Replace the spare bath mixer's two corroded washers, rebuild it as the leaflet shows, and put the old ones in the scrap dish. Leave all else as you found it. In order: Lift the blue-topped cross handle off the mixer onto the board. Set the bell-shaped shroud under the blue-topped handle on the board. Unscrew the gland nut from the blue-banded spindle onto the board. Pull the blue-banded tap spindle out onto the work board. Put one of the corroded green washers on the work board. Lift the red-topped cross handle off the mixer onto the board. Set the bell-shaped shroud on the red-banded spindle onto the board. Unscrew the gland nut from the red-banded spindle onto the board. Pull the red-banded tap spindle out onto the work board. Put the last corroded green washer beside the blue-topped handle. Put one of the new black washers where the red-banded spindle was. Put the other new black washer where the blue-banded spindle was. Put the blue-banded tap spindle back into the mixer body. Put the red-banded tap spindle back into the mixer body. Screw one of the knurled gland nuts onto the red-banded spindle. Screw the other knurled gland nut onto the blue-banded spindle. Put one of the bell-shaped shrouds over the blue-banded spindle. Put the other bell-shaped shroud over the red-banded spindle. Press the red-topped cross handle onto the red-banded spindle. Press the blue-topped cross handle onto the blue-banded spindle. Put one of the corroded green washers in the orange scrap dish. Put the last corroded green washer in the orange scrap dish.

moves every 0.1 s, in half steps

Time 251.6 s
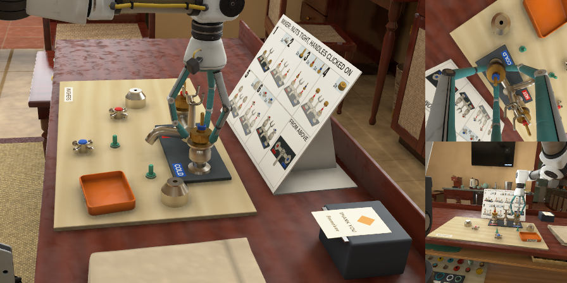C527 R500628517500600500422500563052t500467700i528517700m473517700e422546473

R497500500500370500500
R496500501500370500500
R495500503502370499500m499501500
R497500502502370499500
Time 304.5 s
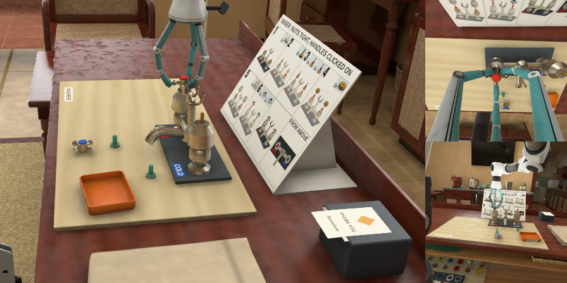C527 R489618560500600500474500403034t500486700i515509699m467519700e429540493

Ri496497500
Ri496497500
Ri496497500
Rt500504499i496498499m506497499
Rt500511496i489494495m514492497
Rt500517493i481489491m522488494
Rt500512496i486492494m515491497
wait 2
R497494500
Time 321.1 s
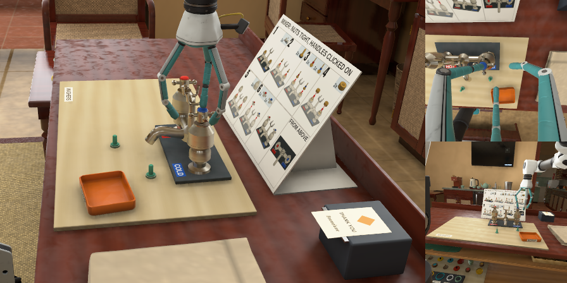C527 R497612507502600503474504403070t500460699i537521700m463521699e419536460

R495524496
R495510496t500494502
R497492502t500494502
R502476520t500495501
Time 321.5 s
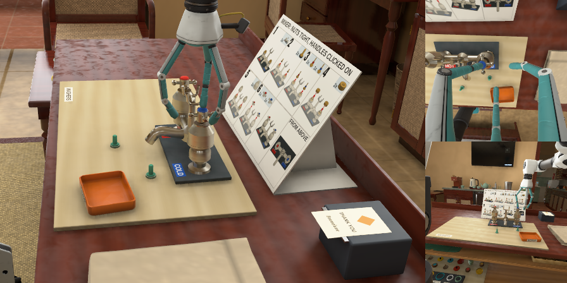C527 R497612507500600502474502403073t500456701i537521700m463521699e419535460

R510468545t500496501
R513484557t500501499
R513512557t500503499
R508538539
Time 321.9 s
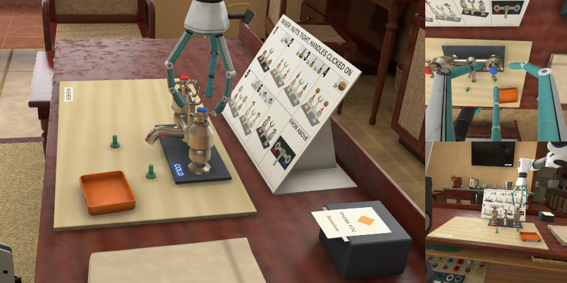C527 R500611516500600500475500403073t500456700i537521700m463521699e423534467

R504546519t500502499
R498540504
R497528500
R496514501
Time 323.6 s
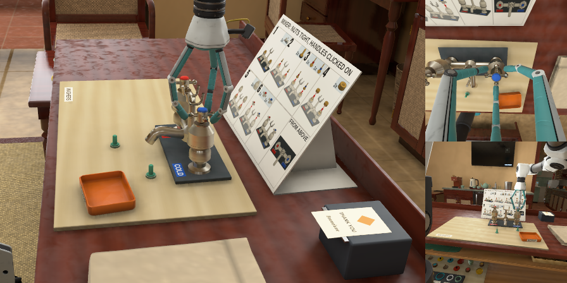C527 R500617517500600500475500403049t500473699i523513700m467518700e424537470

Rt500505500i495497500
Rt500505500i495497500m501500500
Rt500505500i495497500
Rt500505500i495497500
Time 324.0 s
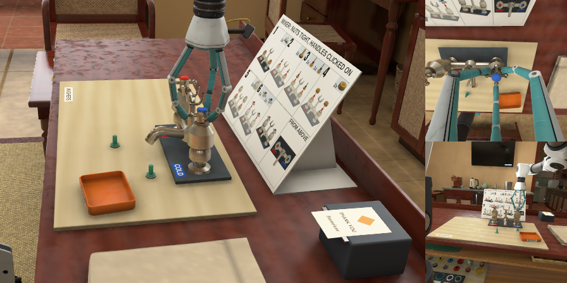C527 R500617517500600500475500403039t500479699i517510700m467519700e424537470

Rt500505500i495497500
Rt500504500i495497500
Rt500504500i495497500
Rt500504500i499500500
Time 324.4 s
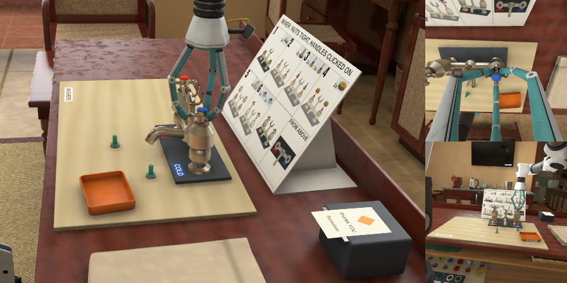C527 R500617517500600500475500403032t500485699i513507700m467519700e424537470

Rt500504500i500500499
Rt500503499i494496497m505497499
Rt500508497i485491494m513493497
R497502500t500510496i482489493m517491496
Ri483490494
Ri483491494m515492497
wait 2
R497496502
R497492502
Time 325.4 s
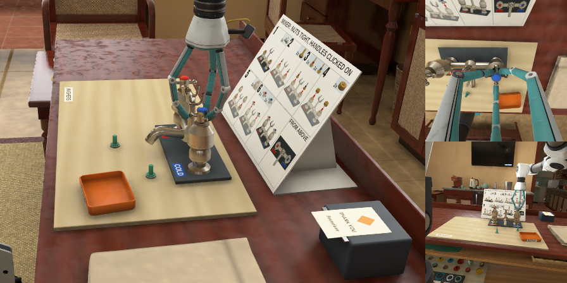C527 R500617517500600500475500403029t500487699i512507700m469518699e424537470

hold
Rt500511496i482491493m516492496
Rt500513495i480490492m519491495
Rt500514495i478488491m521489495
Rt500515494i478487490m522489494
Rt500511496i483490493m517491496
Rt500504499i494497498m506497499
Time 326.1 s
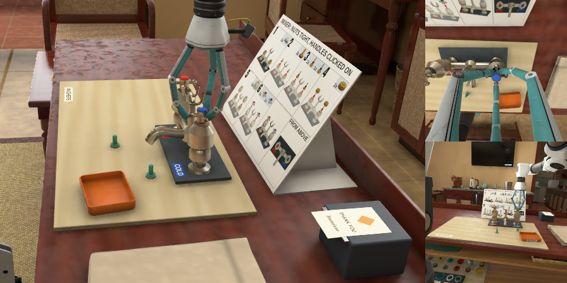C527 R500617517500600500475500403028t500488699i512506700m469518699e424537470

Rt500499500i500501500m499500500
Rt500498500i501501500m499501500
Rt500498500i501501500m499501500
Rt500498500i502501500m498501500
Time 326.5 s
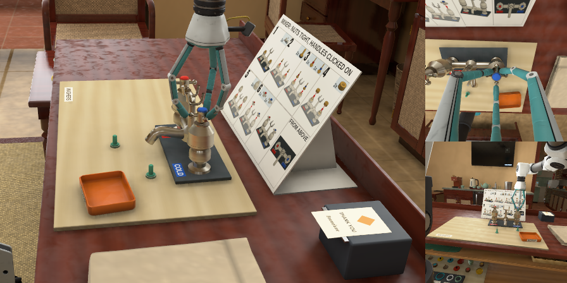C527 R500616517500600500475500403033t500485699i514508700m467519700e424537470

R497500500t500493500i506503499m495503500
Rt500484500i514508499m491505500
Rt500479501i518510500m487507500
Rt500480501i517510500m487508500
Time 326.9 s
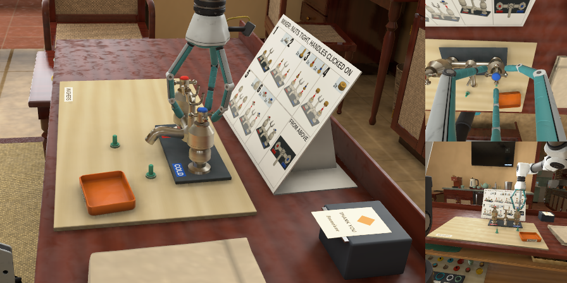C527 R500616517500600500475500403066t500466700i529517700m456525700e424537470

Rt500488500m492505500
Rm498501500
Rm502499500
Rm503498500
R497500502m504498500
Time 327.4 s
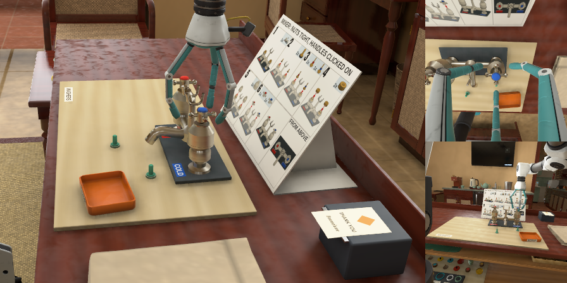C527 R500616517500600500475500403080t500458699i536521700m453527700e424537470

Rm504498500
Rm504498500
Rm504498500
R496496501m504497500
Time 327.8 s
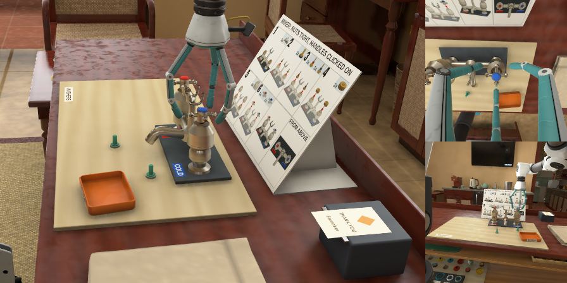C527 R500616517500600500475500403076t500458699i536521700m458525700e424537470

R496480501m504497500
R493460500t500503500i498499500m502499500
R475446496t500508500i493496500m505497500
R450444489t500512500i490494500m509495500
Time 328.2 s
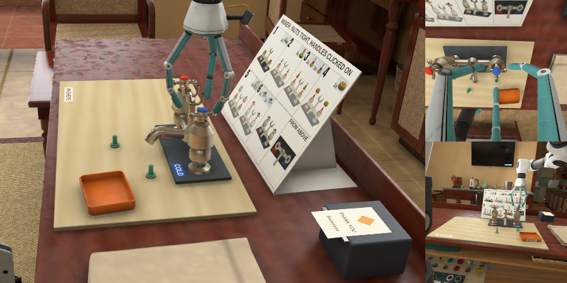C527 R498610516500600500475500403066t500463699i533519700m462522700e423535468

R421464478t500512500i490494500m510494500
R400490473t500512500i489494500m511494500
R396530471t500512500i489494500m511494500
R407562475t500510500i490494500m511494500
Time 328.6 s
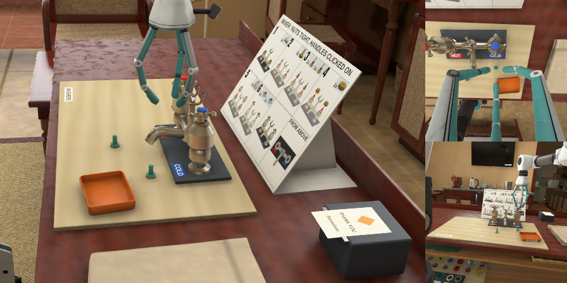C527 R482609511501600500475500403034t500479699i519511700m476514700e416534453

R432590484t500505500i495497500m511494500
R457604491i497498499m503498499
R478608496t500508498i490494497m508495497
R490600500t500501500i499500500m501499500
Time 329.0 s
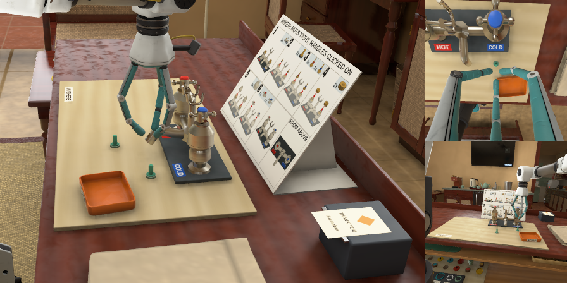C527 R475627509500600500475500403016t500487698i511506698m485509698e411539449

R496580501t500505498i494496498m509495498
R498554501t500496501i505503501m499500501
R498530501i503502501
hold
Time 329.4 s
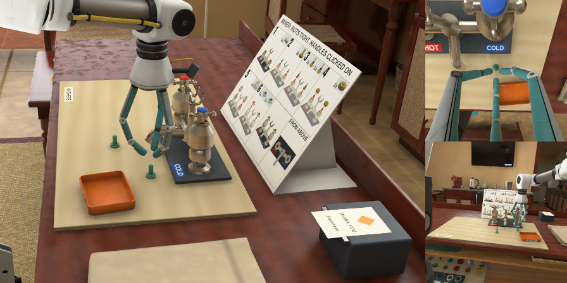C527 R475637509500600500475500403019t500484699i514508699m486508699e410544451

Ri502501501m499501501
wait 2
R497524500
R497546500
R497554502
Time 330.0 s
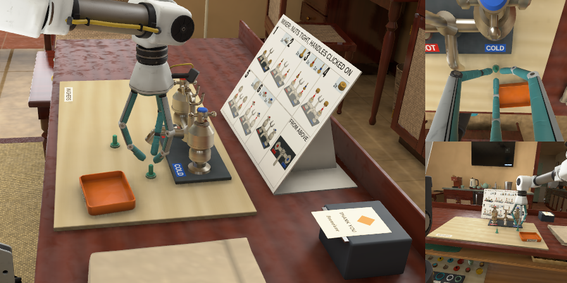C527 R475640509500600500475500403021t500484699i514508699m486508699e410545451

R498542501
R498524501
hold
hold
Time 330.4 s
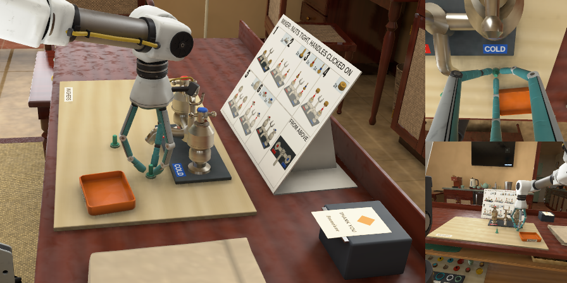C527 R475646509500600500475500403021t500484699i514508699m486508699e410548453

Rt500502500i498499500m502499500
R497500502t500504500i496498500m504498500
Rm504497500
Rt500504500i496498500m504497500
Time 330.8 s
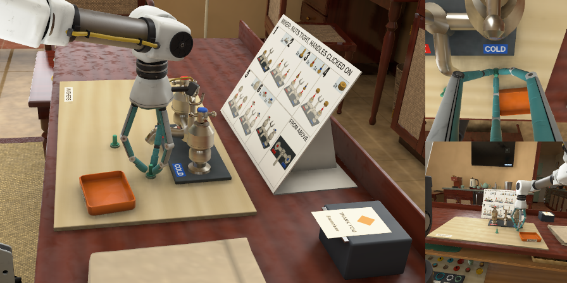C527 R475646509500600500475500403013t500487699i511506699m489506699e410548453

Rt500504500i496497500m504497500
Rt500504500i496497500m504498500
Rt500504500i496497500m505498500
Rt500503499i495497498m505498498
Rt500505498i493496497m507496497
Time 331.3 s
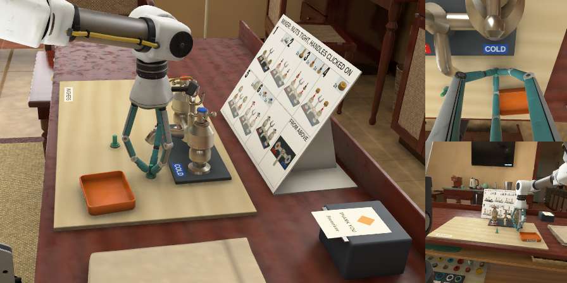C527 R475646509500600500475500403007t500490700i509505700m492505700e410548453

Ri493496496m507496496
hold
Rt500504498
hold
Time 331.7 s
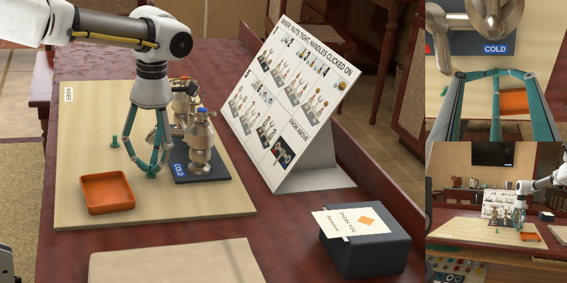C527 R475646509500600500475500403006t500490699i508505699m492504699e410548453

hold
R498496501
R496488498
R489472488
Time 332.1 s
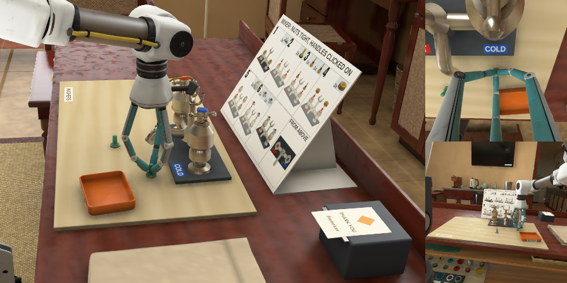C527 R475645509500600500475500403006t500490699i508505699m492504699e410547453

R478456472
R462448446500502500500
R447448425
R438458412
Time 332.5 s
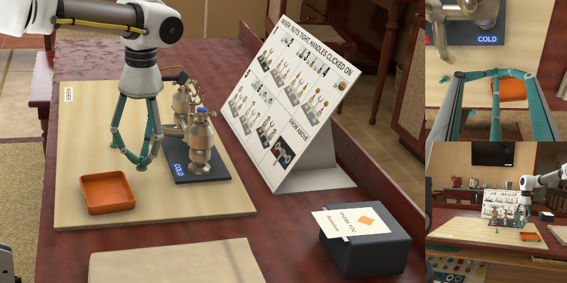C527 R469637501500600500474500403006t500490699i508505699m492504699e405541443

R435468409
R441484417
R450496430
R465510454
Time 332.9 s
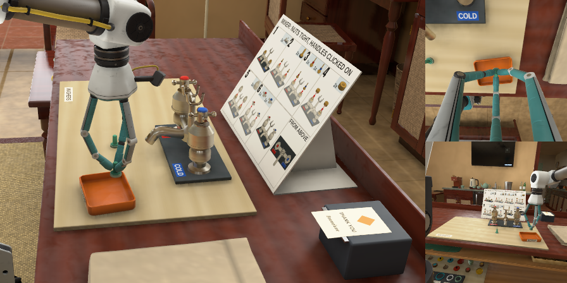C527 R459633486501600500474500403006t500490699i508505699m492504699e395533430

R479516473
R489514491
hold
hold
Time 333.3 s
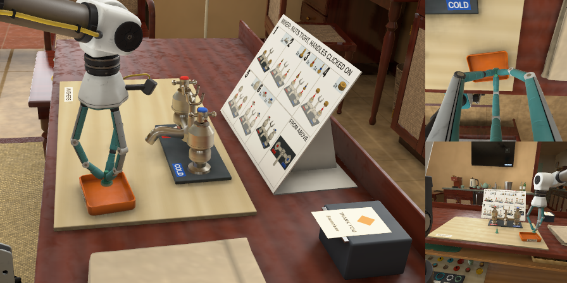C527 R457635482500600500474500403006t500490699i508505699m492504699e392532428

hold
R501516504
R505532507
R502544506
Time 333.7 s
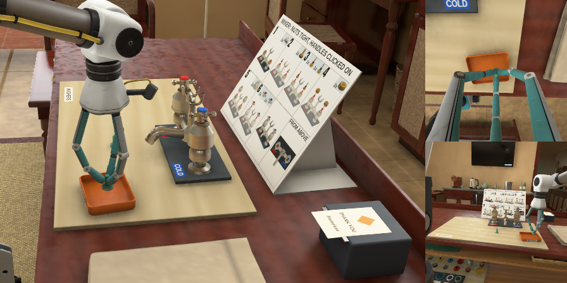C527 R457639482500600500474500403006t500490699i508505699m492504699e393533429

R501544504
R498534501i493497498m506496498
R498524501t500503499i495498498m504497498
R497514502t500501500i498499500m501499500
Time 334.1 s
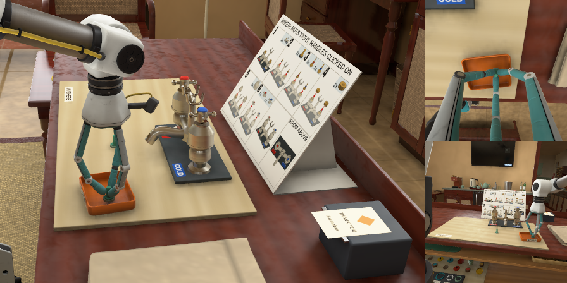C527 R457645483500600500474500403007t500490699i508505699m492504699e394536431

Rt500499500i501500500m500501500
Rt500499500m499501500
Rt500498500i502501500m499501500
Rt500497500i502501500m498501500
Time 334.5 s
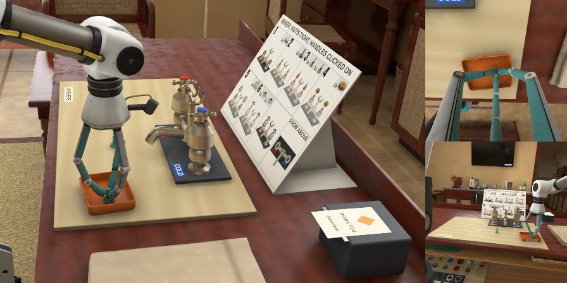C527 R457645483500600500474500403010t500488699i510506699m490505700e394537431

Rt500496500i504502500m497502500
Ri504502500m496503500
Rt500498500i503502500
Rm498501500
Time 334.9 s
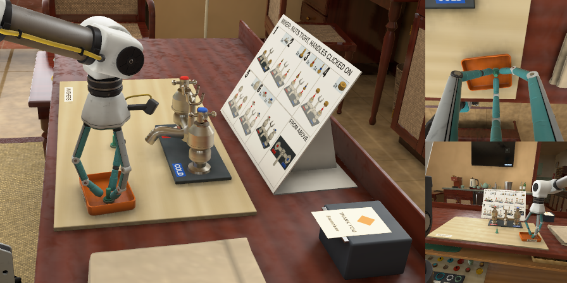C527 R457645483500600500474500403020t500484699i514508700m486508700e394537431

Rt500499501
Rm499500500
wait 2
R498484501
R498468504
R495456523
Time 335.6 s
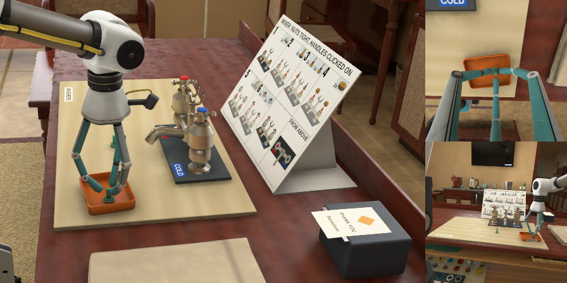C527 R457642483500600500474500403021t500484700i514508700m485508700e394536430

R491456550
R489462581
R488470604
R484478619
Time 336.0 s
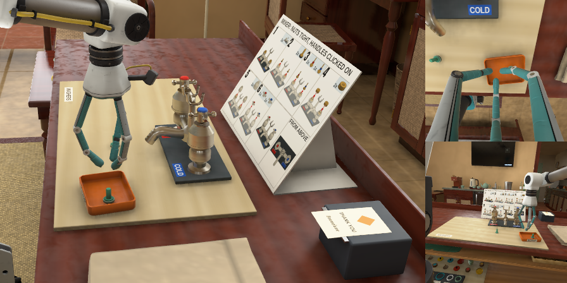C527 R456635497500600500474500403021t500484700i514508700m485508700e397537433

R484482624
R483488625
R484492624e549530566
R483498622
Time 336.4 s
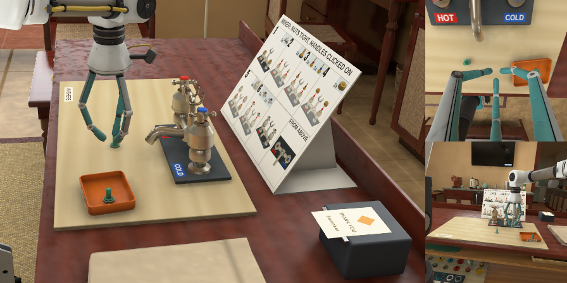C527 R453633520500600500474500403021t500484700i514508700m485508700e405543444

R485502618
R486510605
R488516587
R491518560
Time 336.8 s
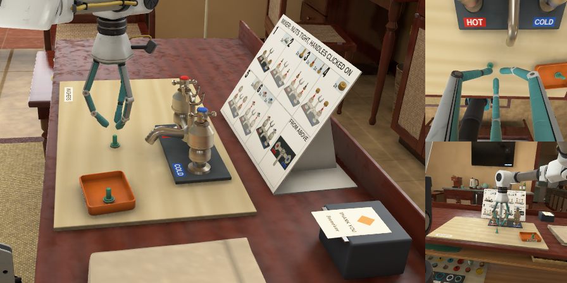C527 R451635538500600500474500403021t500484700i514508700m485508700e413549457

R494518536
R494514516
hold
hold
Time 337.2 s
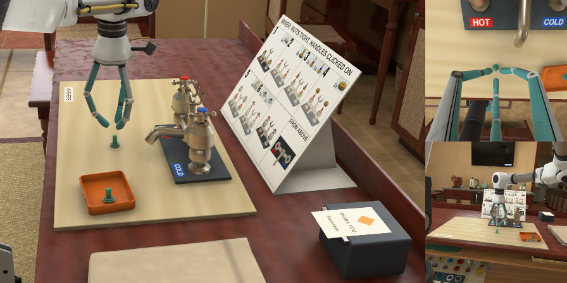C527 R450637541500600500474500403021t500484700i514508700m485508700e414551461

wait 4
R498502501
hold
hold
R498500501
hold
hold
R498524501
R498546501
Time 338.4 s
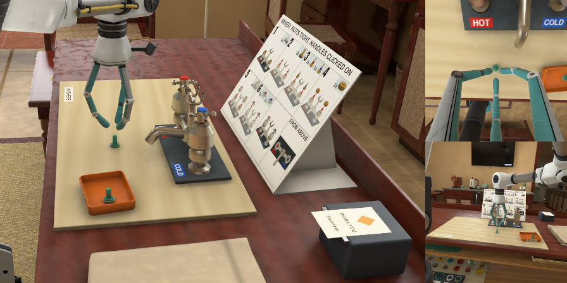C527 R451638541500600500474500403021t500484700i514508700m485508700e414551461

R497554502
R498544501
R498526501
R497512500
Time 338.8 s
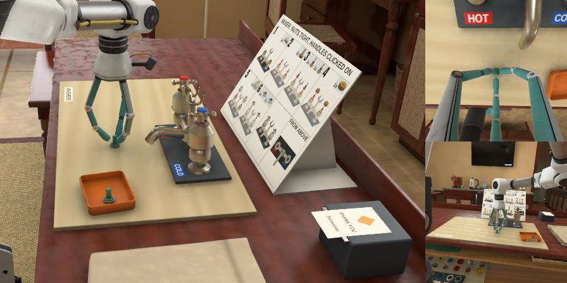C527 R451646541500600500474500403021t500484700i514508700m485508700e413554462

hold
Rt500504500i497499500m503499500
Rt500506500i496497500m505498500
Rt500506500i496497500
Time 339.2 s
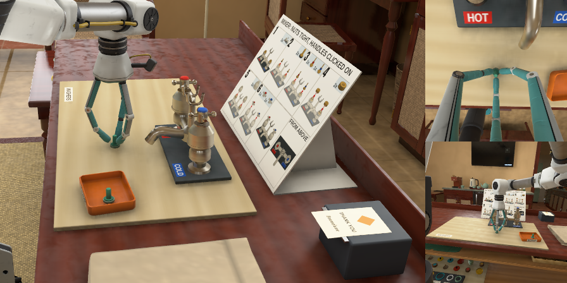C527 R451646541500600500474500403015t500487700i512507700m488507700e413554462

Rt500506500i496497500m505497500
Rt500506500i495498500m504497500
Rt500506500i495498500m505497500
Rt500504498i497498498m504498498
